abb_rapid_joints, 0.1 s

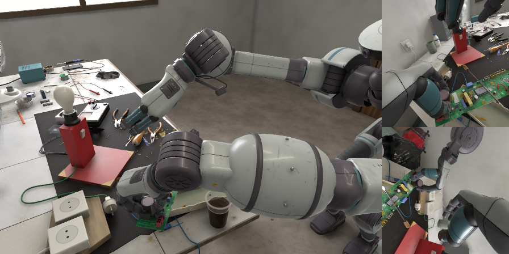R joints 145 36 -76 88 48 -82 -3, 993 -207 252, 39 -62 -68, 83 56 -4, 38, tips 21 29 153, 30 87 154, 6 87 155. L joints 140 11 -82 45 104 -65 -7, 1040 -70 95, -17 -15 -97, -74 68 2, 25, tips 20 -33 153, 31 -79 154, 5 -79 154. Torso joints 105. Camera 1165 380 603, -41 -74 -53, -86 50 -2
T_ROB_R: MoveAbsJ [144.8,36.0,-76.1,88.4,48.3,-82.3,-2.5], vmax, fine, tool0;
T_ROB_R: g_MoveTo 37.8;
T_ROB_R: Set_thumb [21.2,28.6,153.2];
T_ROB_R: Set_index [29.7,86.8,154.3];
T_ROB_R: Set_middle [5.7,86.8,154.7];
T_ROB_L: MoveAbsJ [140.0,11.3,-82.3,45.1,104.3,-65.2,-6.7], vmax, fine, tool0;
T_ROB_L: g_MoveTo 25.0;
T_ROB_L: Set_thumb [20.2,-33.2,152.9];
T_ROB_L: Set_index [30.7,-78.5,154.2];
T_ROB_L: Set_middle [5.3,-78.7,153.9];
Set_torso [104.8];

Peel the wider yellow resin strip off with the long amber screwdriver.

T_ROB_R: MoveAbsJ [143.5,38.1,-73.5,85.1,56.8,-78.3,-3.7], vmax, fine, tool0;
T_ROB_R: g_MoveTo 40.3;
T_ROB_R: Set_thumb [21.3,27.2,153.0];
T_ROB_R: Set_index [29.7,88.2,154.2];
T_ROB_R: Set_middle [5.7,87.9,154.6];
T_ROB_L: MoveAbsJ [140.2,11.3,-82.2,44.9,104.5,-65.6,-6.7], vmax, fine, tool0;
T_ROB_L: g_MoveTo 10.1;
T_ROB_L: Set_thumb [24.7,-64.2,142.9];
T_ROB_L: Set_index [29.5,-59.1,147.2];
T_ROB_L: Set_middle [6.0,-67.3,149.4];
Set_torso [102.7];
